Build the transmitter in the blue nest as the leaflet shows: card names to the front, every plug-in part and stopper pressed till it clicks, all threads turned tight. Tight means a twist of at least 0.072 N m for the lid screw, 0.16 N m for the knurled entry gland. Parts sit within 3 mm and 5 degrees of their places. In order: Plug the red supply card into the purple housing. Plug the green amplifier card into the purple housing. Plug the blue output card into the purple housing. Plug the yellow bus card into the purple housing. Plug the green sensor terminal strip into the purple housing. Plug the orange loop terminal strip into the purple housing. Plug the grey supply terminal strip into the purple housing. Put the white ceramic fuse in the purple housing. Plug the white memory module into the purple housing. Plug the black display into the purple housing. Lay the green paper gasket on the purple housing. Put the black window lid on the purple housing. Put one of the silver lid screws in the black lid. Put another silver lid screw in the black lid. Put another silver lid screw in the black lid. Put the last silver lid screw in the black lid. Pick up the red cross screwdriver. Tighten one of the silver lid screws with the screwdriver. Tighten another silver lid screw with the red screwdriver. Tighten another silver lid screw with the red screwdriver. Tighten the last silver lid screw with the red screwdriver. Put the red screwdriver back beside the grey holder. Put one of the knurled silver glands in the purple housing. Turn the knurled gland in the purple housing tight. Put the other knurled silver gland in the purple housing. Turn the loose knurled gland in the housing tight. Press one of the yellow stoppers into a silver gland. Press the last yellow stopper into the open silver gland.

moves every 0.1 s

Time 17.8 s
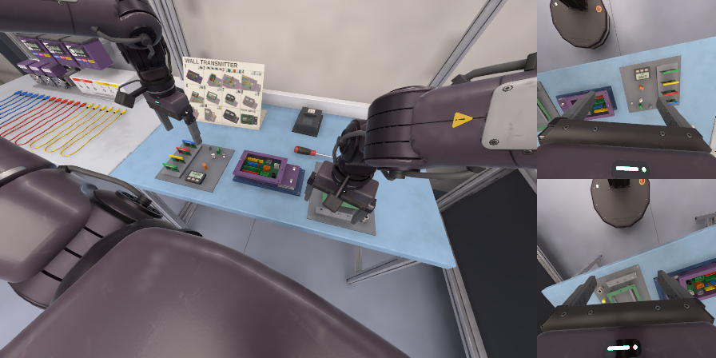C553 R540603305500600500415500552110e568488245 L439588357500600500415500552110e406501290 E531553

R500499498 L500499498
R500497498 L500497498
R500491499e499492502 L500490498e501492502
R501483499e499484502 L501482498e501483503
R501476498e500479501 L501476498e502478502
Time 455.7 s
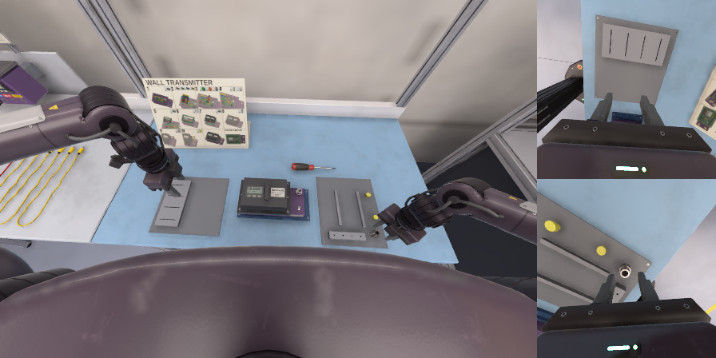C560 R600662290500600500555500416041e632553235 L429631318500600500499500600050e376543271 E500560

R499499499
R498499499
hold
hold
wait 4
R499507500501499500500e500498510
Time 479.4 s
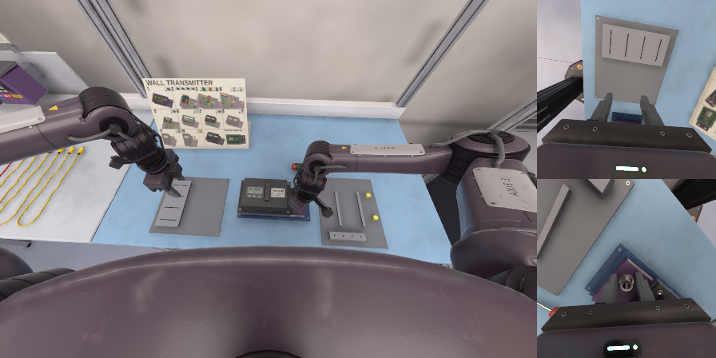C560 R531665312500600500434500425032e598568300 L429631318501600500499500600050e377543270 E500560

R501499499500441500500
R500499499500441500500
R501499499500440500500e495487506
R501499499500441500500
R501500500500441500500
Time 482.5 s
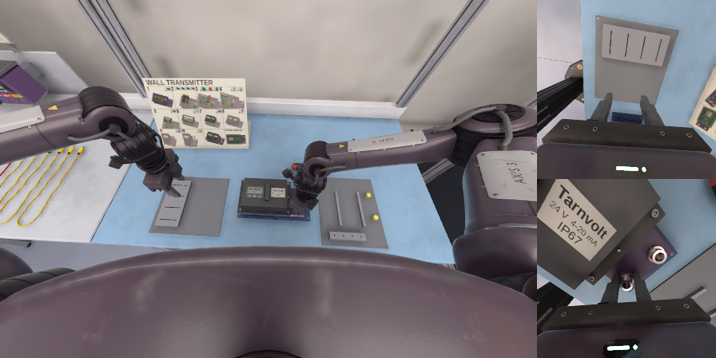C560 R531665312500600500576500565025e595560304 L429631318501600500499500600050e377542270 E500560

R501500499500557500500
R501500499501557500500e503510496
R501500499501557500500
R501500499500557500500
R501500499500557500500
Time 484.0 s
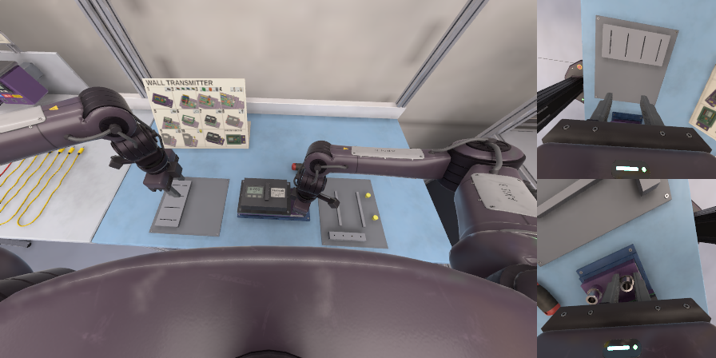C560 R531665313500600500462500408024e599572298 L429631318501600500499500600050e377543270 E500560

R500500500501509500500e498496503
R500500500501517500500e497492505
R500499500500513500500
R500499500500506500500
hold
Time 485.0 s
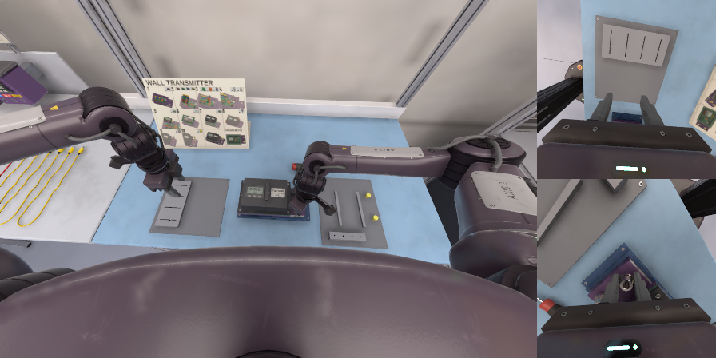C560 R531665312500600500434500424025e599571298 L429631318501600500499500600050e377543270 E500560

R501499499500502500500
hold
R501499499500501500510
hold
hold
hold
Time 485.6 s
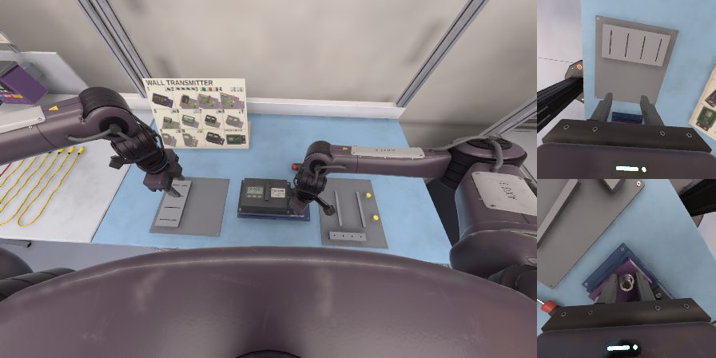C560 R531665313500600500434500425034e599571298 L429631318501600500499500600050e377543270 E500560

R501500499
hold
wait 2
R501488499e499487505
R501475499e499475508
R500463499e500463509
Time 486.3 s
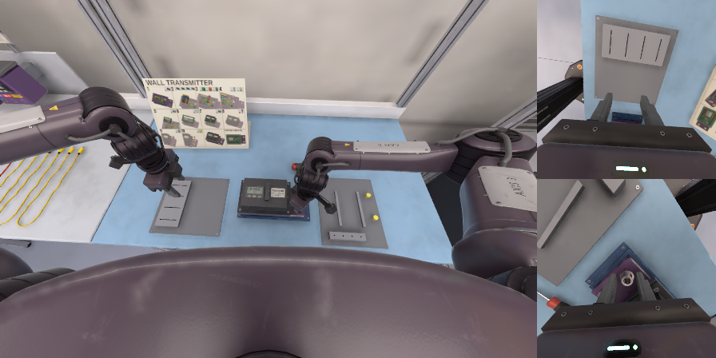C560 R531662313500600500433500426034e599565300 L429631318501600500499500600050e377542270 E500560

R502457498500500500496e499453508
R512459498e508454500
R525468496e519466487
R539487495 Le502502503
R549505494
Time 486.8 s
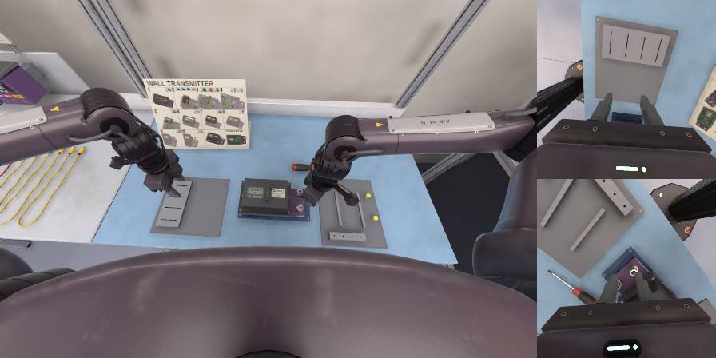C560 R538643312500600501433500426030e608548295 L429632318501600500499500600050e377543270 E500560

R553515493e534505464
R551516494e531504463
R550517494e529508459
R551517494
R551517493
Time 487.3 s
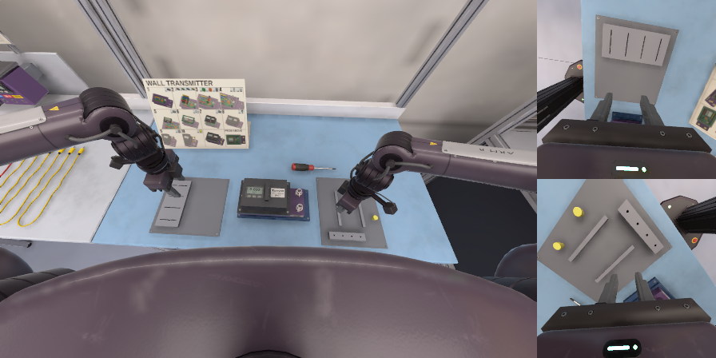C560 R568652309500600500433500426030e625551272 L429631318501600500499500600050e376543270 E500560

R551517493
R551517494
R549516494
R544515494
R538512495
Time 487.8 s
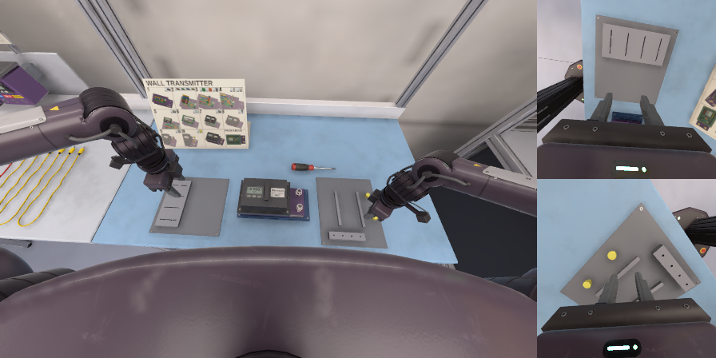C560 R595661306500600500433500426030e631553254 L429631318500600500499500600050e376543271 E500560

R528509496
R518505498
R509502499
hold
hold
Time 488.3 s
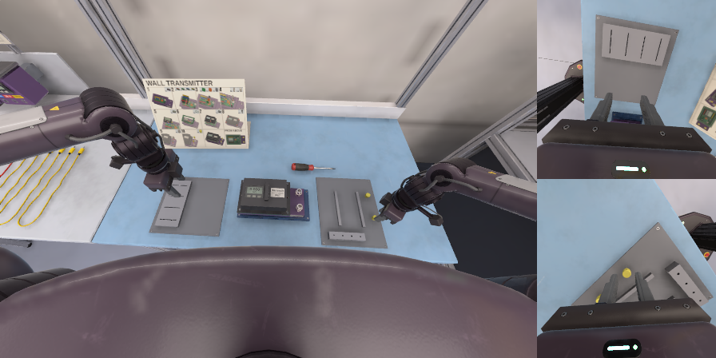C560 R605664305500600500433500426030e631553250 L429631318500600500499500600050e376543271 E500560

hold
hold
hold
R499499499
R498499499
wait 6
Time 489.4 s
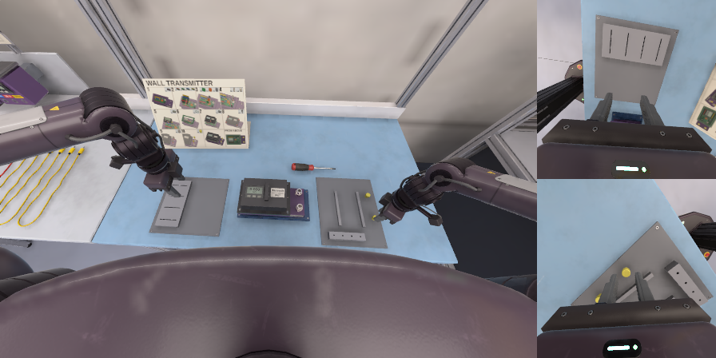C560 R604664305500600500433500426030e631553250 L429631318500600500499500600050e376543271 E500560

R500508499
R500516500
R500516500
R499512500
R499507499
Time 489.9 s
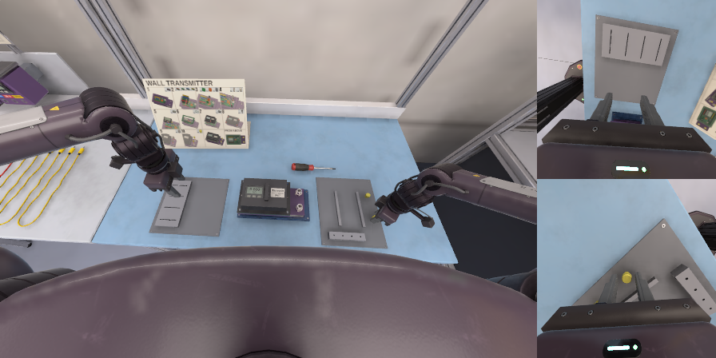C560 R604671305500600500433500426030e631554254 L429631318500600500499500600050e376543270 E500560

hold
R500499499
R500498500500500500470
R500499500
hold
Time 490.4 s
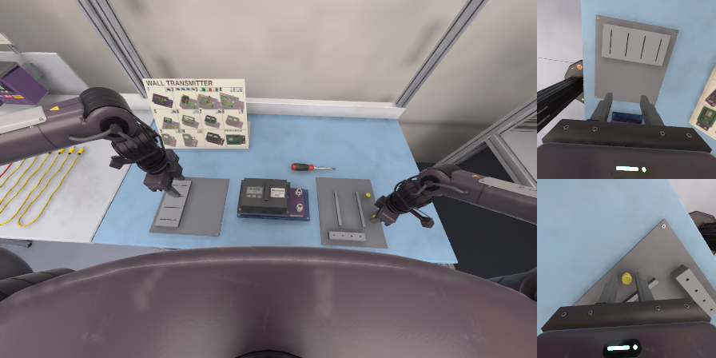C560 R604672305500600500433500426030e631554254 L429631318500600500499500600050e376543271 E500560

hold
hold
hold
hold
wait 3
R499491499
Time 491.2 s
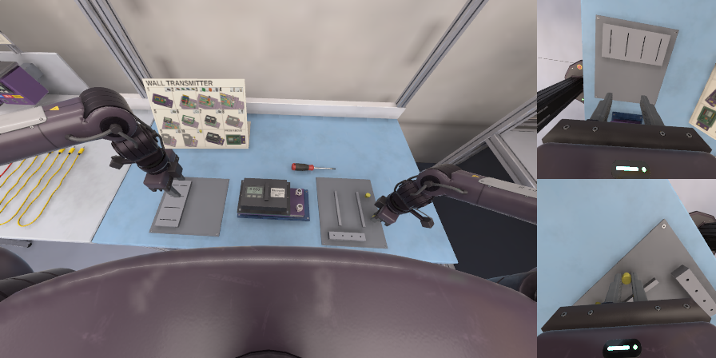C560 R604672305500600500433500426017e631554254 L429631318500600500499500600050e376543270 E500560

R496483500
R486478503
R475475507
R463475510
R455477513
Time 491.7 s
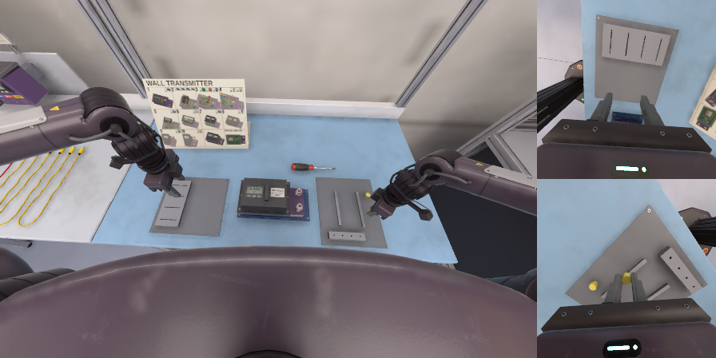C560 R594660309500600500433500426017e630553256 L429631318500600500499500600050e376543271 E500560

R452479515
R451481515
R451481514e482494544
R451481514
R451481514
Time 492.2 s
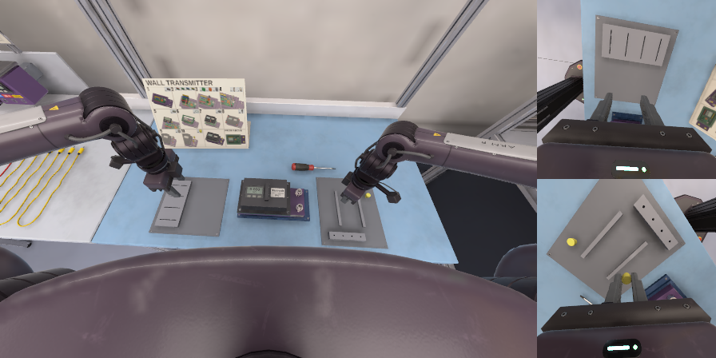C560 R567649317500600500433500426017e622551277 L429631318500600500499500600050e376543270 E500560

R451481514
R451481514e467489540 Le501499502
R451483514e463483539
R451486515e457482537
R454493514e456487532
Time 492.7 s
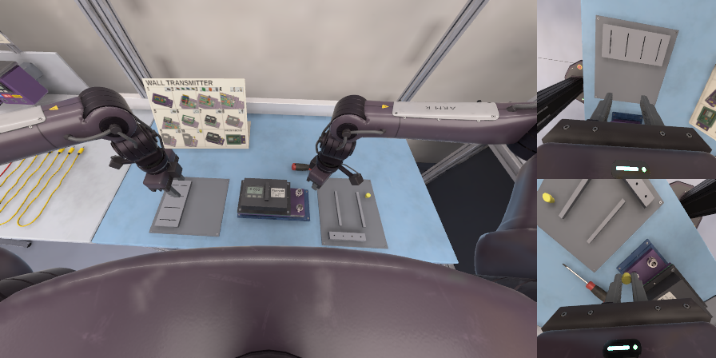C560 R540640325500600500433500426017e603545298 L429631318500600500499500600050e377542270 E500560

R468511509e467501522
R485527504e482514512
R497528500e491515506
R502520499
R502510498
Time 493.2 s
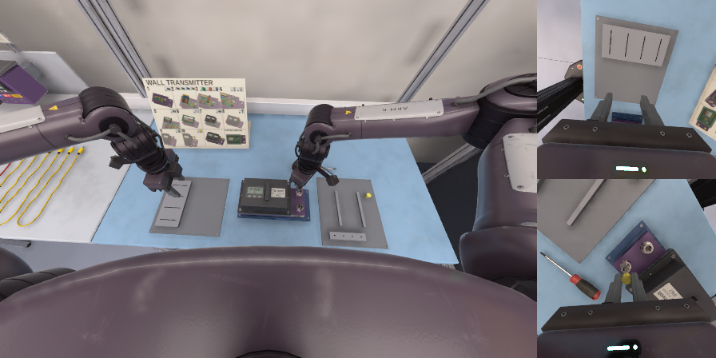C560 R531650328500600500433500426017e593548305 L429631318500600500499500600050e377542270 E500560

hold
hold
hold
hold
hold
hold
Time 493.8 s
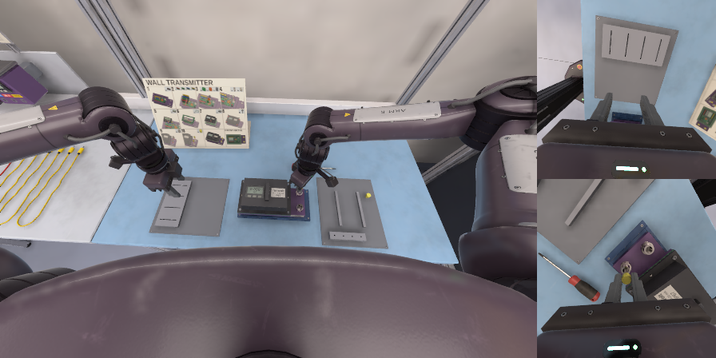C560 R531651328500600500433500426017e593549305 L429631318501600500499500600050e377542270 E500560

R501500499
R502500499
hold
R502500499
hold
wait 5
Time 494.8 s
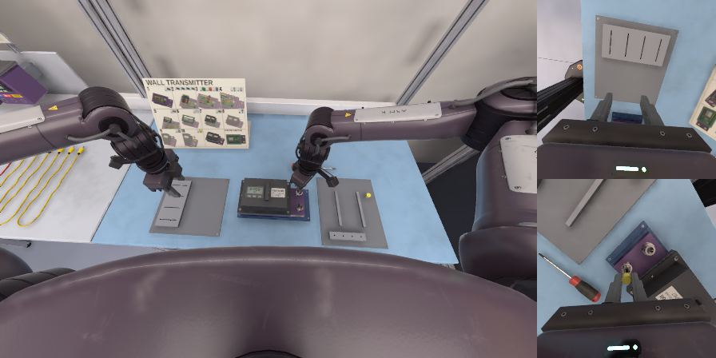C560 R532651328500600500433500426017e594549305 L429631318501600500499500600050e377542270 E500560

R500504498501500500500
R500509499501500501500
R500510499501500501500
R501509499501500501500
R501508499
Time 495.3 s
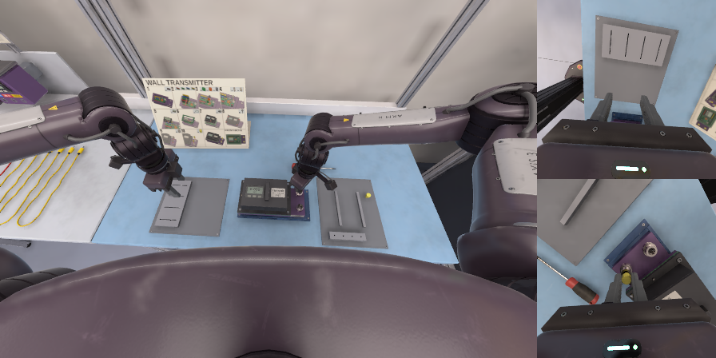C560 R531655328499600501433500426017e594551305 L429631318501600500499500600050e377542270 E500560

R501508499
R501509499
R501510499
R500508499
R500511499
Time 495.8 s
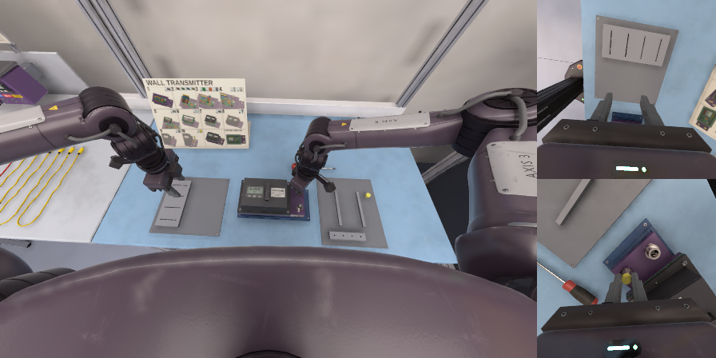C560 R532658329499600501433500426017e593553306 L429631318501600500499500600050e377542271 E500560

hold
hold
hold
hold
hold
R501507498
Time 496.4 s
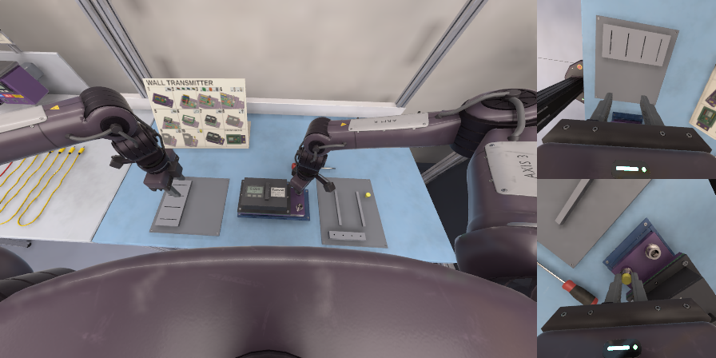C560 R532659330499600502433500426017e593553306 L429631319501600500499500600050e377542271 E500560

R501504498
R501501499
R500498499
hold
hold
